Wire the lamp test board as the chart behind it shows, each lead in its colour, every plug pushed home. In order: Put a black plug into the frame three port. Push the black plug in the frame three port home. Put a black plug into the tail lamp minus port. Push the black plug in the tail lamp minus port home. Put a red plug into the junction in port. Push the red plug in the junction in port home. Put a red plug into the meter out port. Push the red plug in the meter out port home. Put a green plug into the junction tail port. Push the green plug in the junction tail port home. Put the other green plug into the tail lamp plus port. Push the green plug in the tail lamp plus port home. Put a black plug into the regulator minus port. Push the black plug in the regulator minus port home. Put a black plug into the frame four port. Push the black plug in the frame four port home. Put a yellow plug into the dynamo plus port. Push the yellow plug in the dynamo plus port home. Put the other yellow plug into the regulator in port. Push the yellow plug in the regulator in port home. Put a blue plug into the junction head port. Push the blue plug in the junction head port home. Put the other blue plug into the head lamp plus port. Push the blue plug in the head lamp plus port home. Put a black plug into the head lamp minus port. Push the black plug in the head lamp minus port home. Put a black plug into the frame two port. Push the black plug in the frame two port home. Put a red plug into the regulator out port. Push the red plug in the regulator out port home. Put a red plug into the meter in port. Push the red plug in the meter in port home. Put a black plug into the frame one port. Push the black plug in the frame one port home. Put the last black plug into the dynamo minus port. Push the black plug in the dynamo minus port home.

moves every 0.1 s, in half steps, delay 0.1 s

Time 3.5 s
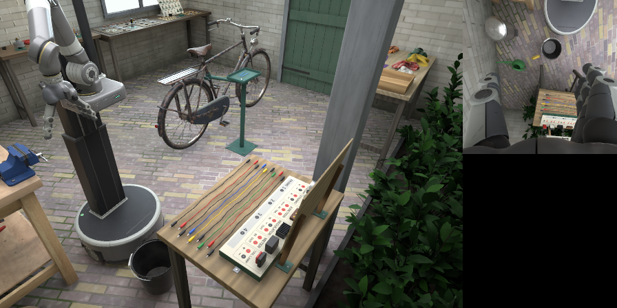C536 R339652503500600500551500586152t500408676i530590678m500590678r470590678e302550589

hold
Ri500503499r500503499
Ri500513494r500513494
Ri500520490r500520490
Ri500528482r500528482
Ri500522485r500522485
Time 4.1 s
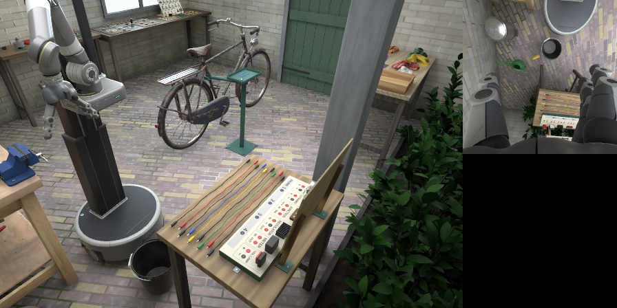C536 R339652503500600500551500586152t500408676i530605671m500590678r470605671e302550589

Ri500515489r500515489
Ri500507494r500507494
hold
Ri500502498r500502498
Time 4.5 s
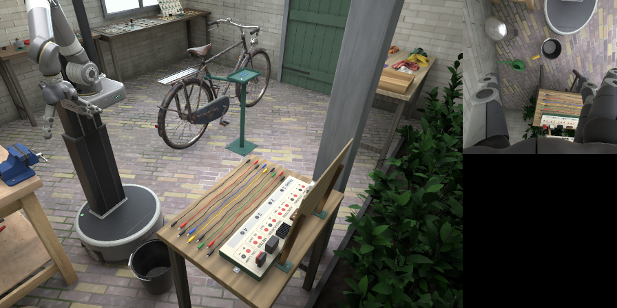C536 R339652503500600500551500586152t500407676i530622660m500590678r470622660e302550589

R500506500i500503497r500503497
R500520500e500518500
R500534500i500504496r500504496e499536502
R500538500e501544503
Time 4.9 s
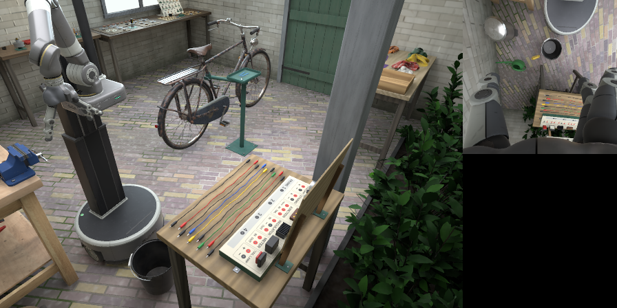C536 R339656503500600500551500586152t500407676i530621660m500590678r470621660e302554588

R500532500i500503497r500503497e501536503
R500518500e500522500
hold
hold
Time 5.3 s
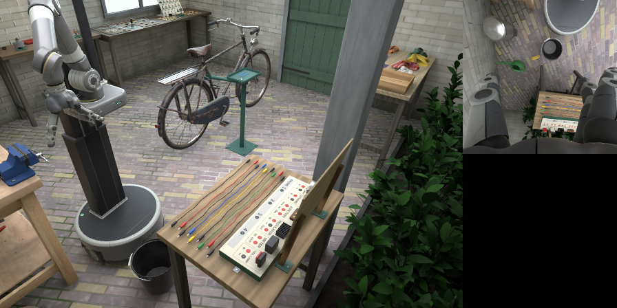C536 R339661503500600500551500586152t500407676i530620661m500590678r470620661e302559589

Ri500503497r500503497
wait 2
Ri500503497r500503497 B500500502
B501500509
Ri500503497r500503497 B501500518
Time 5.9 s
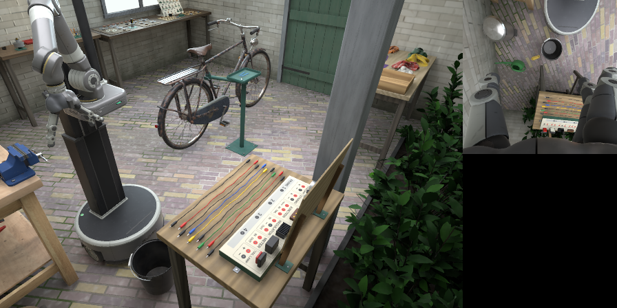C536 R339661503500600500551500586152t500407676i530618663m500590678r470618663e303559588

Ri500503497r500503497 B502500527
R501500503 B503500535
B504500543
R504500501 B504500550
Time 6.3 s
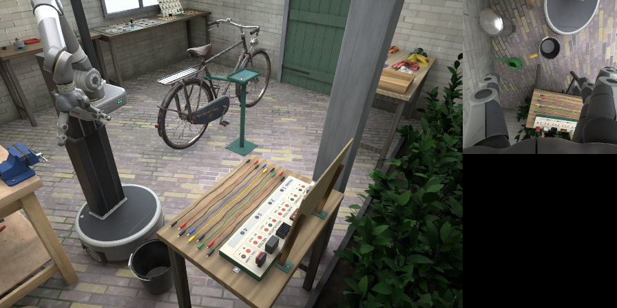C536 R349661506500600500544500590152t500407676i530616664m500590678r470616664e306559589

Ri500506495r500506495 B504500556
B505500563
B505500568
Ri500505496r500505496 B506500572
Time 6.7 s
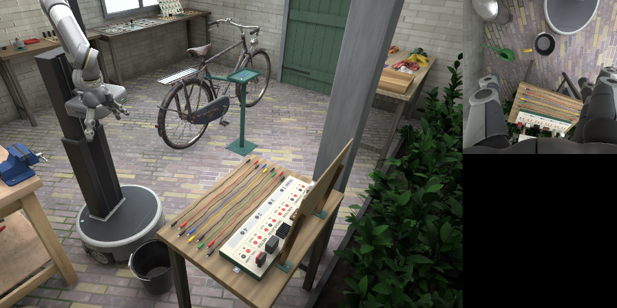C536 R370661516500600500529500596152t500407676i530617663m500590678r470617663e314559590

Ri500505496r500505496 B506500575
Ri500505496r500505496 B506500579
Ri500504496r500504496 B506501580
R499500502 B507501581
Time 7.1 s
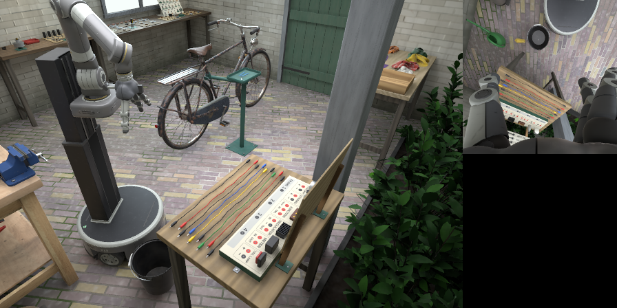C536 R398661539500600500503500600152t500407676i530622659m500590678r470622659e325559596

B507501581
B506500579
R500500500 B506500576
B506500574
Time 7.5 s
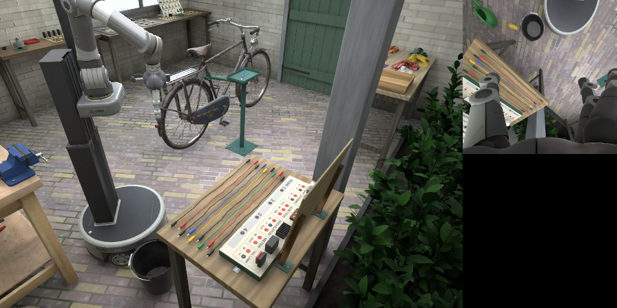C536 R419661566500600500478500598152t500407676i530624657m500590678r470624657e334559603

B506500571
B505500566
B505500559
B504500553
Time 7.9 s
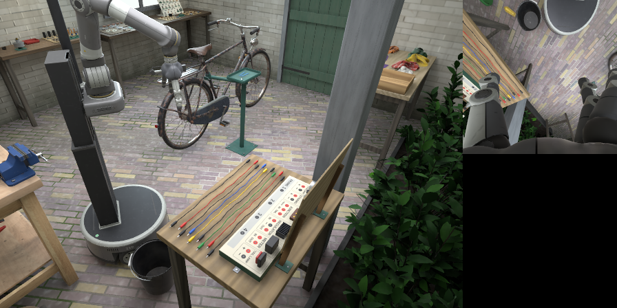C536 R430661592500600500458500591152t500407676i530624657m500590678r470624657e339559611

R501500498 B504500546
B503500538
R499500497 B503500530
B502500522
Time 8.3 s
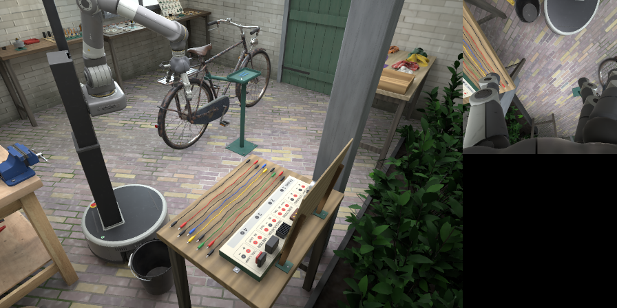C536 R435661610500600500447500584152t500407676i530624657m500590678r470624657e342559616

B501500513
R501500498
B504500496
B511500487
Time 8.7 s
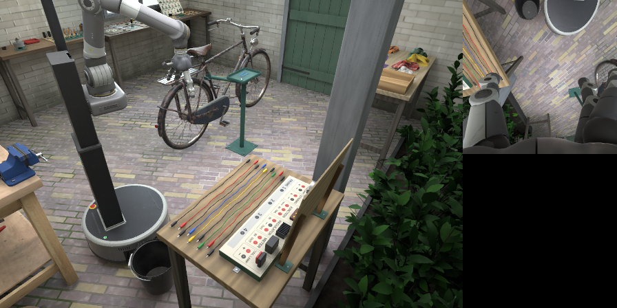C536 R435661614500600500444500583152t500407676i530624657m500590678r470624657e343559617

B519500479
B526499472
R500500500 B532499465
R501500498 B538499460
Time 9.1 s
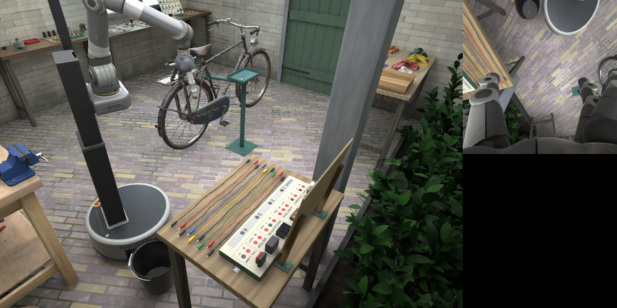C536 R441661610500600500449500586152t500407676i530624657m500590678r470624657e348559619

B544498454
B550498446
B555497441
R501500498 B559497436
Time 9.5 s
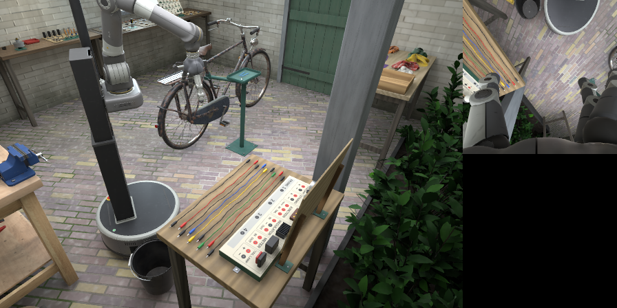C536 R454661601500600500461500592152t500407676i530624657m500590678r470624657e363559622

B562496432
B566496429
B568495427
B570495425
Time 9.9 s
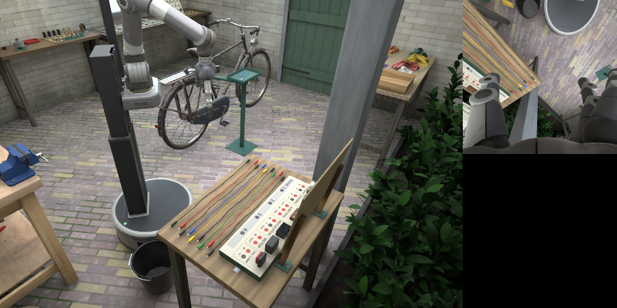C536 R472661581500600500484500599152t500407676i530624657m500590678r470624657e392559623

B571495424
B571495424
B570495424
B569495426
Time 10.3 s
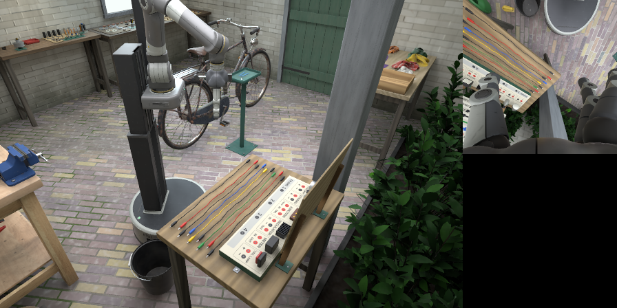C536 R483661561500600500505500600152t500407676i530624657m500590678r470624657e411559620

B567495428
B564495431
B561496436
B556496441
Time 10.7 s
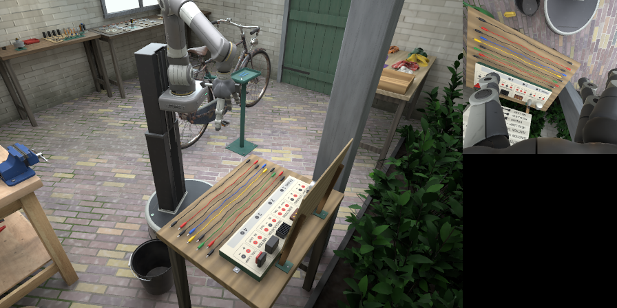C536 R491661537500600500528500596152t500407676i530624657m500590678r470624657e434559610

B551496445
B546497452
B541498460
B534498465
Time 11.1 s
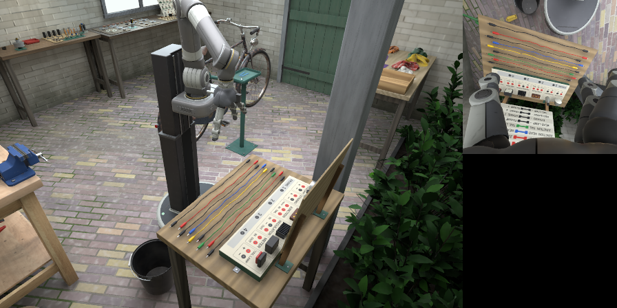C536 R493661515500600500545500589152t500407676i530624657m500590678r470624657e452559597

R499500502 B527498471
B520499480
B513499489
R501498503 B506499494
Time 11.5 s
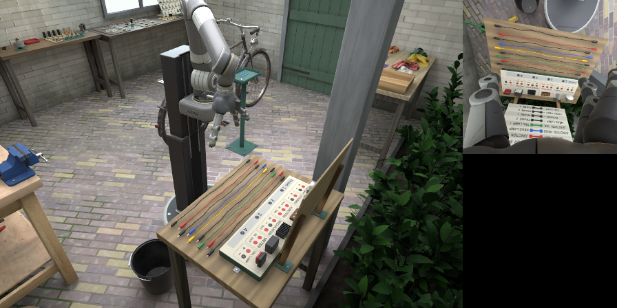C536 R493661506500600500553500585152t500407676i530624657m500590678r470624657e458559592

R501498503
hold
hold
hold
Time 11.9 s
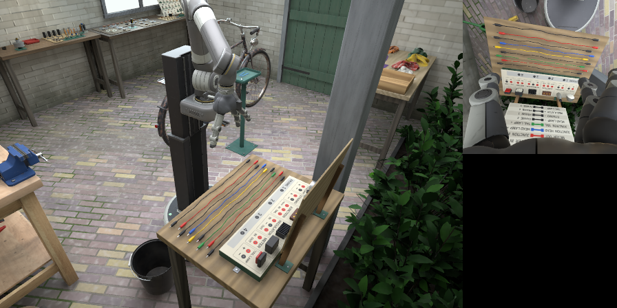C536 R494661505500600500553500585152t500407676i530624657m500590678r470624657e459559592

hold
hold
hold
hold
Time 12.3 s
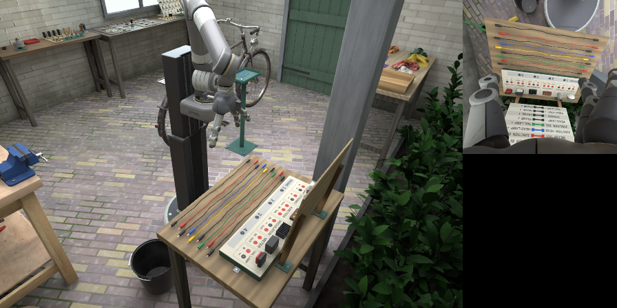C536 R493661505500600500553500585152t500407676i530624657m500590678r470624657e459559592

R498506493500516500500t500506500m500494500 B500500500
R495514484500532500500t500512500m500488500
R495520477502542501500t500511500m500489500
R493522475502550501500t500510499m500490499
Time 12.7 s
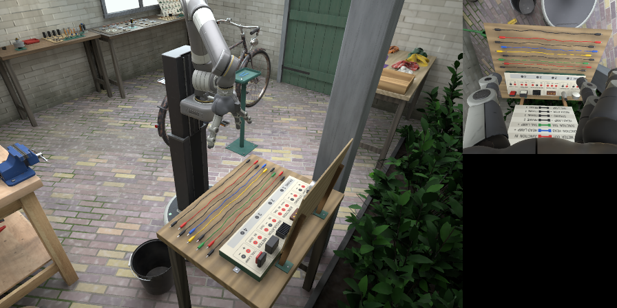C536 R492663503500600500566500575142t500416677i530624657m500581679r470624657e458560588

R493520475500552500500t500508499m500489499
R493520477500552500500t500507500m500489500
R493522475500552500500t500506500m500488500
R492524472500552500500t500507500m500487500
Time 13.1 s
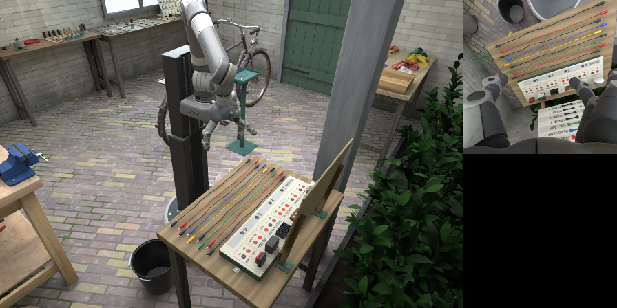C536 R491668497500600502590499543120t500425676i530624657m500568678r470624657e457563581

R492522474500552500500t500507500m500488500
R493520475500552500500t500508499m500488500
R493522475503552499500t500508500m500488500
R492522474503552499500t500509500m500488496
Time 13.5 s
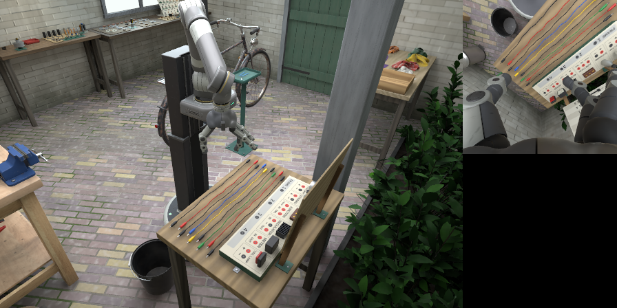C536 R490673492501600502600499503097t500433676i530624657m500554678r470624657e458566574

R492522474503552499500t500509500m500488490e494516473
R493520477501552498500t500510500m500487484
R491522476501552498500t500510500m500489486
R493522475503552499500t500510500m500490492
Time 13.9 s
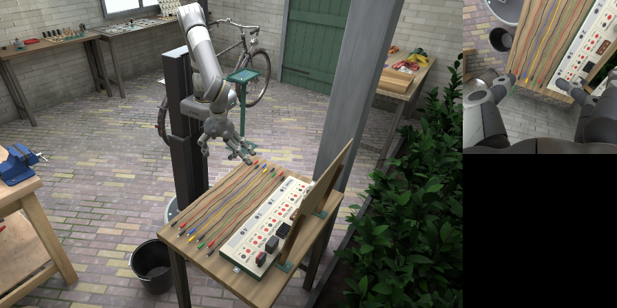C536 R488678486503600504593498463071t500443676i530624657m500537666r470624657e457569569

R493522475503552497500t500511494m500490497
R492522474501550496500t500512489m500494499
R491522476499550496500t500512485m500494499
R493522477499552496500t500513486m500496500
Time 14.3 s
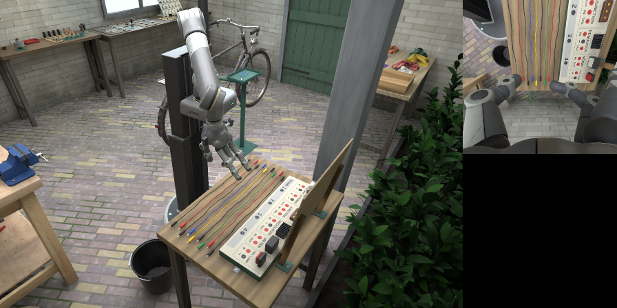C536 R486683480507600504571498430046t500457669i530624657m500527660r470624657e458573564

R491522476501552496500t500510491
R492520474502552494500t500507496m500498500
R493520475500552494500t500505499
R493522477499552496500t500505501
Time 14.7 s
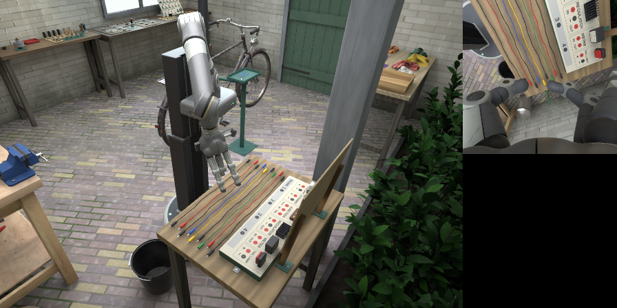C536 R484687474512599501537497407031t500469657i530624657m500523660r470624657e458575560

R493522477497552495500t500503501e497508491
R493522477497552495500t500505499i500498502m500495498r500498502
R490522478496552492500t500503500i500501500m500499500r500501500
R493522477496552492500t500503499i500499501m500495498r500499501
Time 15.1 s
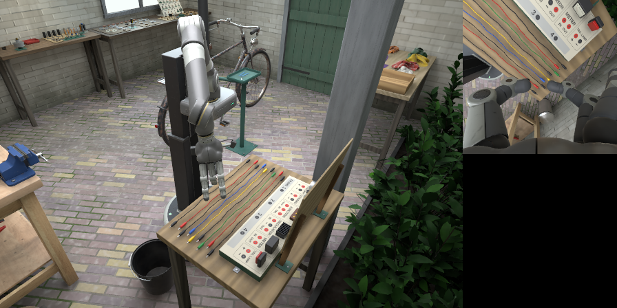C536 R483692469515599495497496400025t500473658i530624658m500521659r470624658e458577558

R493520477496550494500t500501500i500501499m500502501r500501499
R493520477496550494500t500501500
R493522477496552494500i500504497r500504497
R495522477496552494500
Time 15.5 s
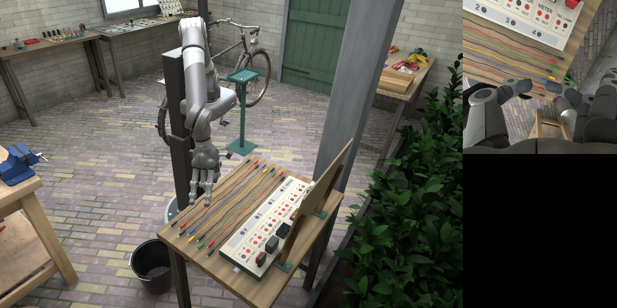C536 R481697463516598487458494409024t500475658i530622659m500522660r470622659e461578556

R495522477493552496500i500502498r500502498
R495522477490552497500
R494522479490552497500
R495520477490552497500
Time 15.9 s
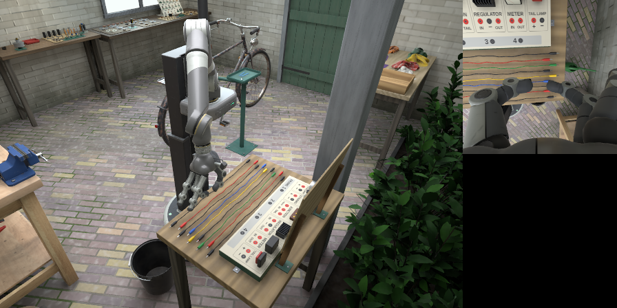C536 R480702458512596476426493433024t500475658i530625657m500522660r470625657e467579555

R495522477490552499500
R495522477490552499500
R497520476490552499500
R495520475492552499500
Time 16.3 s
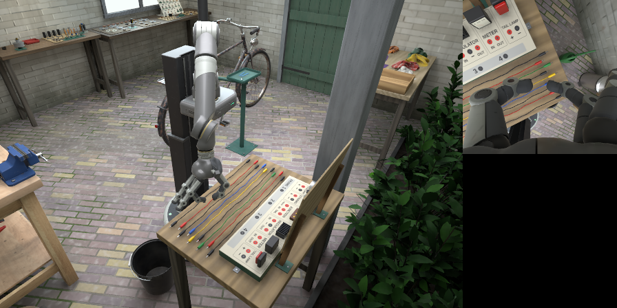C536 R478707453502594467406491469024t500475658i530625657m500522660r470625657e478582553

R495522475491552501500e569528489
R497524478490552505500
R497522476489550507500
R498522474489550507500
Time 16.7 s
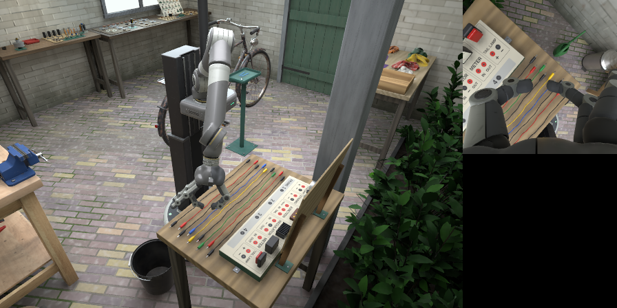C536 R477712447487592463401489508024t500475658i530625657m500522660r470625657e494590551

R498522474489552507500
R497522476489552507500
R499524479491552508500
R500526481491550508500
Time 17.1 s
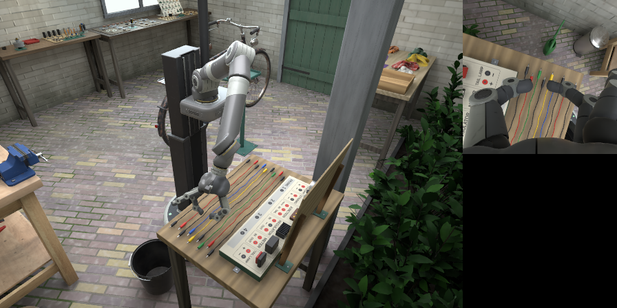C536 R476717442468588465413487547024t500475658i530625657m500522660r470625657e513607548

R500536479491542508500
R502546480494536506500
R505562485496528505500
R508574488496524505500
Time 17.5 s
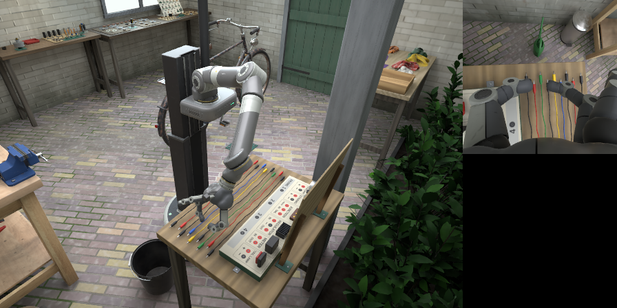C536 R476725437455585473432487572024t500475658i530625657m500522660r470625657e520627544

R509578490496522505500
R511578491497522503500
R509572490497520503500
R507562492499518504500
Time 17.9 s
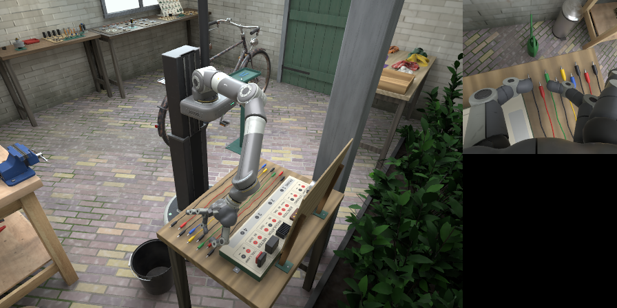C536 R478742436448583480447486584024t500475658i530625657m500522660r470625657e519648539

R506540496499512502500
R503518499
hold
hold
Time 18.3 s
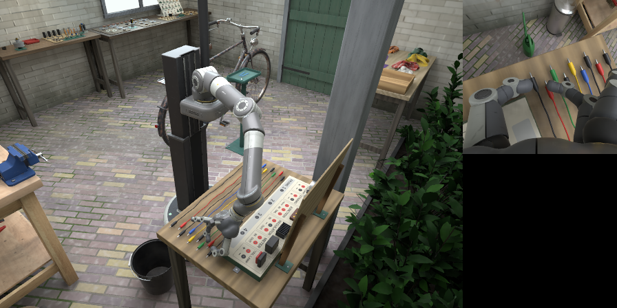C536 R479750435445582484453486587024t500475658i530625657m500522660r470625657e516655537

hold
hold
R499496497504492493500m500499500
R497496495509484484500t500503499i500498502m500496498r500498502
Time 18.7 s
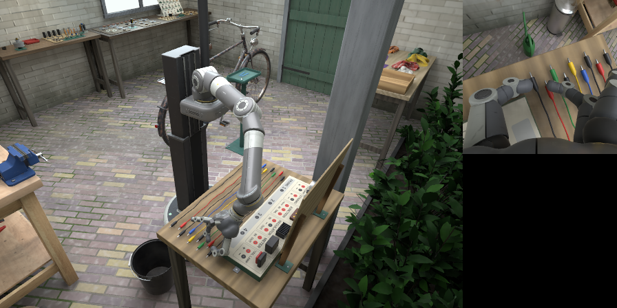C536 R479750435447583484451486586024t500475658i530625657m500522660r470625657e515653537

R494496492514476477500t500501500i500499500m500499500r500499500
R497498491517470472500t500504499i500497502m500495498r500497502
R497498491520470471500t500500501i500501499m500501501r500501499
R495500490519470473500
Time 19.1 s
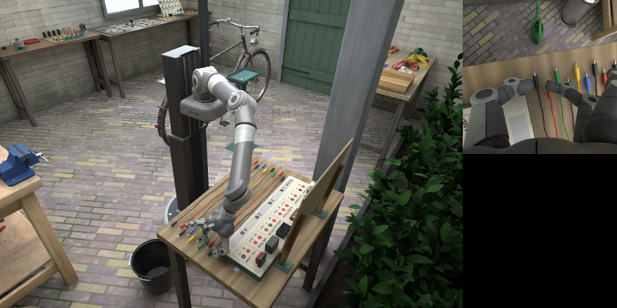C536 R479750433467593486432487572018t500477657i530623658m500519659r470623658e506643532

R497500489514474475500
R499502491511482480500
R499502497506490489500
R500502500504496495500
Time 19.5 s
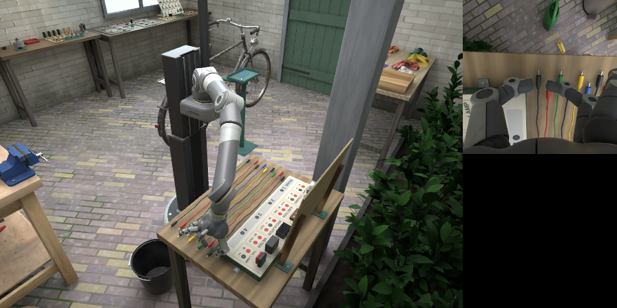C536 R478750431481598490421491560021t500477658i530625657m500521660r470625657e496642528

hold
hold
hold
R500518500
